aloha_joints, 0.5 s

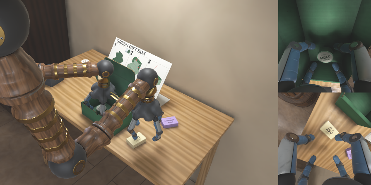R joints 34 8 -36 101 3 -104 15, 600 -261 117, 6 -3 -100, 98 -21 7, 99, tips 0 -59 179, 59 0 179, 0 60 179, -60 0 179. L joints 14 23 -55 77 8 -93 83, 641 56 37, 9 17 -98, -71 -68 -18, 89, tips 0 54 179, 55 0 179, 0 -55 179, -55 0 179. Torso joints 576. Base. Camera -106 -717 943, 65 47 -60, 62 -78 7
[0.248, 0.408, -0.963, 1.338, 0.140, -1.615, 1.448, 0.46, 0.000, 0.054, 0.179, 0.055, 0.000, 0.179, 0.000, -0.055, 0.179, -0.055, 0.000, 0.179, 0.587, 0.139, -0.626, 1.767, 0.052, -1.815, 0.262, 0.51, 0.000, -0.059, 0.179, 0.059, 0.000, 0.179, 0.000, 0.060, 0.179, -0.060, 0.000, 0.179, 0.576, 0.000, 0.000, 0.000]

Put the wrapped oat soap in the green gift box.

[0.301, 0.398, -0.977, 1.501, 0.141, -1.751, 1.442, 0.46, 0.000, 0.054, 0.179, 0.055, 0.000, 0.179, 0.000, -0.054, 0.179, -0.055, 0.000, 0.179, 0.546, 0.124, -0.648, 1.687, 0.041, -1.726, 0.321, 0.51, 0.000, -0.060, 0.178, 0.060, 0.000, 0.179, 0.000, 0.059, 0.178, -0.059, 0.000, 0.178, 0.575, 0.000, 0.000, 0.000]
